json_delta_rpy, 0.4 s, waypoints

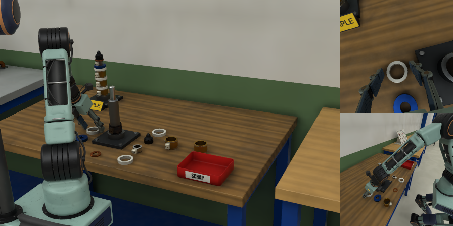R 575 293 27, 51 -1 -86, -2 -100 0, 73. Base. Camera -905 -821 818, 82 42 -38, 44 -90 -4

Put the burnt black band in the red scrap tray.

{"arm": {"position": {"x": -7.0, "y": -1.3, "z": 30.1}, "rotation": {"roll": 0.0, "pitch": 0.1, "yaw": 0.0}}, "base": {"forward": 0.0, "left": 0.1, "turn_left": 0.0}}
